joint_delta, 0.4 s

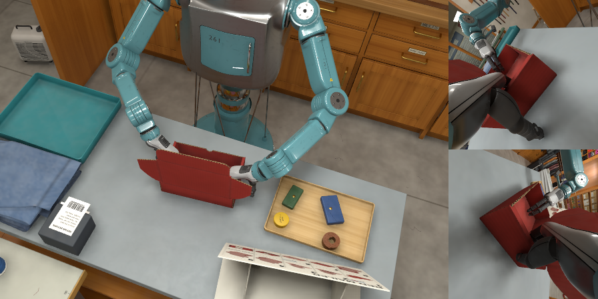R joints 55 22 -50 81 62 -60 -60, 586 -68 40, 42 -3 -91, 1 100 -2, 11, tips 15 45 123, 21 70 124, 4 71 124. L joints 60 35 -56 71 93 -65 -76, 558 179 15, 17 -4 -98, 3 100 -4, 89, tips 16 4 124, 21 -97 126, 4 -102 125. Torso joints 282. Base. Camera 1305 332 1337, -55 -15 -82, -31 95 3

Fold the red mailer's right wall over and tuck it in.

R501485495468501511486490t503523489i500487497m500495499 L500492484486478501500484t502499500i502511502m500500500 T499 B500500500
